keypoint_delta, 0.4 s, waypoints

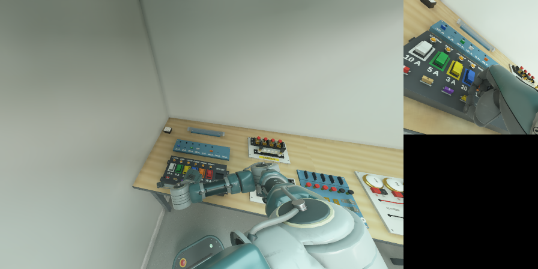R -54 698 283, 4 99 12, 29 -13 95, 0, tips 18 38 107, 19 53 108, 6 43 74, -10 40 66, -22 40 59. Base. Camera 750, 0 75 66, 100 0 0

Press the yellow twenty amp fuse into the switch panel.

R498501499500501496502500505t500501499i500498500m500500500r500500500l500500499 B500500500
